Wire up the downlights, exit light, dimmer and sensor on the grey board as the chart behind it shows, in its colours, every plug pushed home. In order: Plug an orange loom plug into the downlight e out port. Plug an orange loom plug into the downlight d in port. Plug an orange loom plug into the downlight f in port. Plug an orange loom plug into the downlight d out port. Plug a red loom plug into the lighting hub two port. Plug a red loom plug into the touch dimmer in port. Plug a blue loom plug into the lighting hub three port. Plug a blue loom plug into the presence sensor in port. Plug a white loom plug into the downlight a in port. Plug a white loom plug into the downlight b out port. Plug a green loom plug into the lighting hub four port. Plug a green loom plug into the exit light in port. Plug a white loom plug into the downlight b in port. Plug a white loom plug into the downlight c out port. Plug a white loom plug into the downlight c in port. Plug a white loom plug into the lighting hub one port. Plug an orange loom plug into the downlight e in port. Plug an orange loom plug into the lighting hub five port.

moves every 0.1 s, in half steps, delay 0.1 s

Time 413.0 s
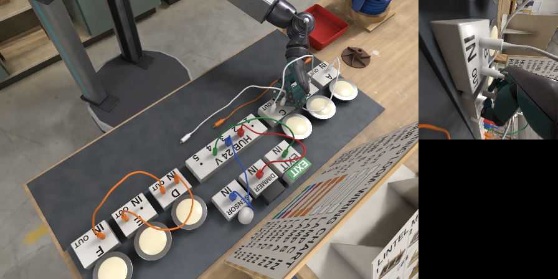C561 R554678380436558450563503422002t514530605i518562604m507532572r493529565l482531558e546638437

R502496501t503502499i500500501r499501504l500501504
R513482510m500502505r500501504l500501503
R521466523m500501503r500502505l500501502
R517450541m500501503r500501503l500501503
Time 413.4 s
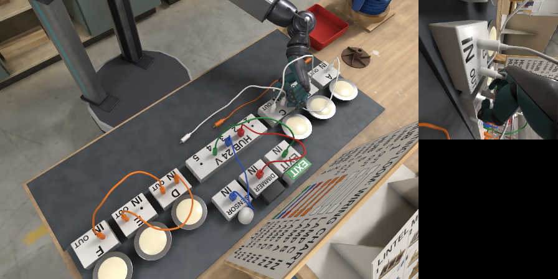C561 R555676381436558450563503423009t517528604i518568605m506535582r492530574l482532565e547636438

R501446559m500501503r500501502l500501505
R471454569
R448464576m500501502l500500502
R436472573l500500501
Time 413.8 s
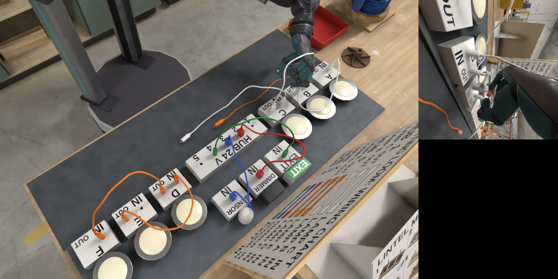C561 R555666393436558450563502423008t518529604i518567605m507536585r492531578l482533570e546627448

R430476560
R418484522
R412492483
R416500450500502500500
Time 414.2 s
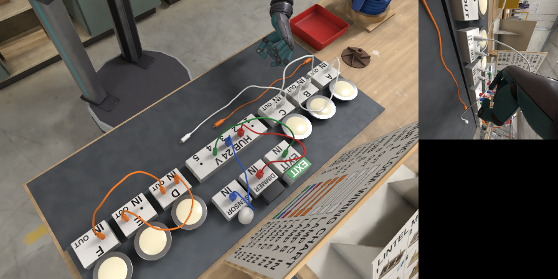C561 R540660405437558449564502423008t518529604i518567605m506537586r492531578l482532570e530622460

R422506433501502498500
R425508428501502498500
R426508426
R426508426498502499500
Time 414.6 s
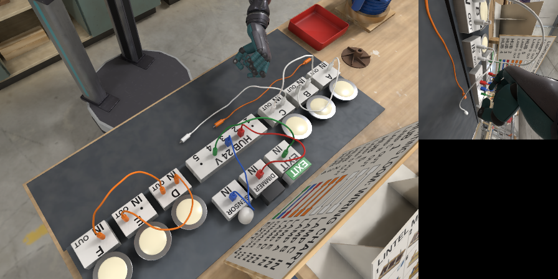C561 R522661393437559451563502422008t518529604i518567605m506537586r492531578l482532570e514622450

R427506429499502497500
R425506428
R425508428
R427512429498500499500
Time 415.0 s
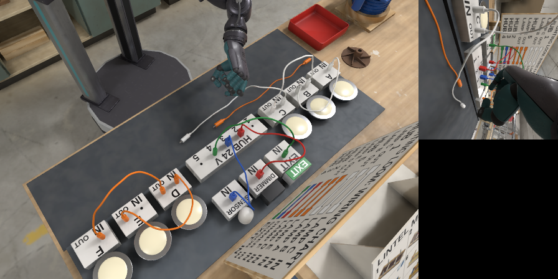C561 R505662377437560451562502421008t518529604i518567605m506537586r492531578l482532570e500623437

R430518431
R440522442501500498500
R451524453
R467520466
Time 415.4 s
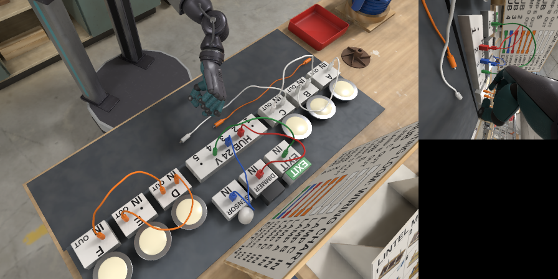C561 R490666363437561452562501421008t518529604i518567605m506537586r492531578l482532570e487625426

R479516477
R490508489
R498504496
hold
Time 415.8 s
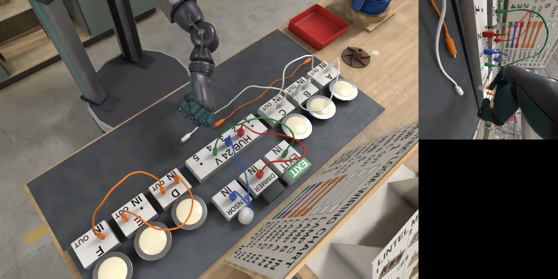C561 R485669358437561452562501421008t518529604i518567605m506537586r492531578l482532570e483628421

R501500498
hold
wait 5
R500516500498496499500
R498534499498492499500
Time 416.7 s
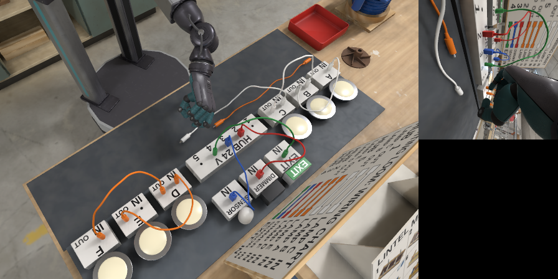C561 R485669358437561452562501421008t518529604i518567605m506537586r492531578l482532570e483628421

R494550499500488500500
R492560497500486500500
R494558499500486500500
R496554500501486498500
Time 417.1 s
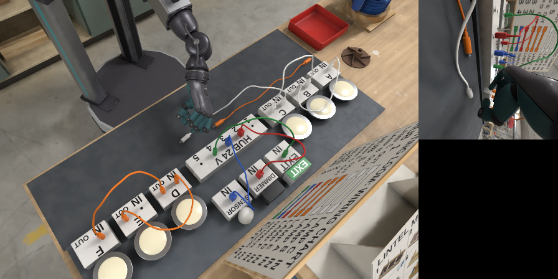C561 R484677357441561447567500426008t518529604i518567605m506537586r492531578l482532570e479637422

R495542497
R495532497500496500500
R499520497500498500500
R501510498
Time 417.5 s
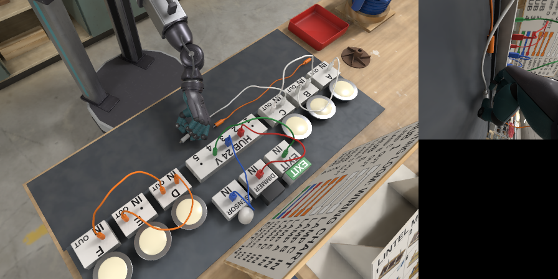C561 R483688357446561442573500431008t518529604i518567605m506537586r492531578l482532570e476644421

hold
hold
Rt500502500i500498499
Rt500505500i501495499
hold
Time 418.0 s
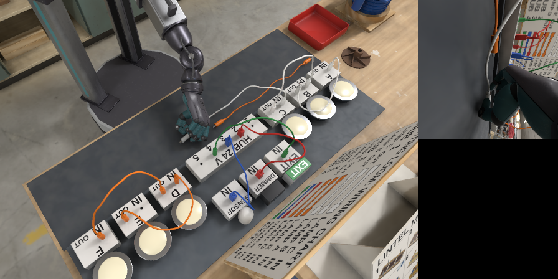C561 R483690356446561442573500431007t517530604i518566605m506537586r492531578l482532570e475645421

Ri501495499
Ri500495499
Rt500501500
Rt500502500i501496499
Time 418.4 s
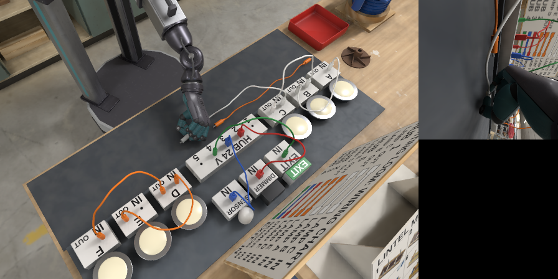C561 R483690356446561442573500431000t517534604i518561604m506537586r492531578l482532570e475645421

Rt500503500i501496499
Rt501501499i501498499
Rt501507495i501492495m500499497r500499497l501499498
Rt502514492i503486491m500498496r500499496l501499496
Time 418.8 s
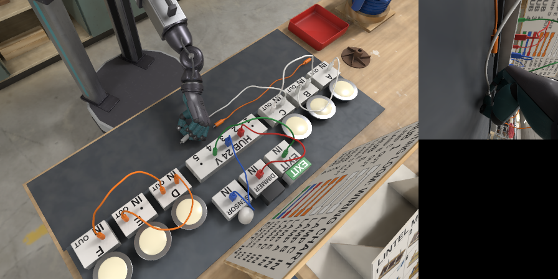C561 R483689356446561442573500431000t517535604i519560604m506537586r492531578l482532570e475645421

Rt502514492m500498496r500499496l502499496
Rt501509495i501492496m500498496r500499496l502500496
Rt501507496i501495497m500498496r500499496l502500496
Rt501506497i501495498m500499496r500499496l501499496
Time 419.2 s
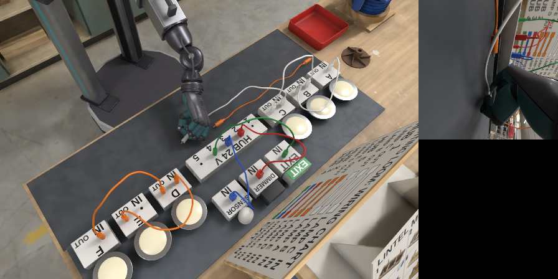C561 R483690357446561443573500431000t517536603i519558603m507534581r492530574l483531565e475645421

Rm500499496r500499496l500499496
R501502498t501506496i501493497m500499496r500499496l500499496
Rt502508495i502491495m500499496r500499496
Rt502510494i502490494m500499496r500499496l500500498
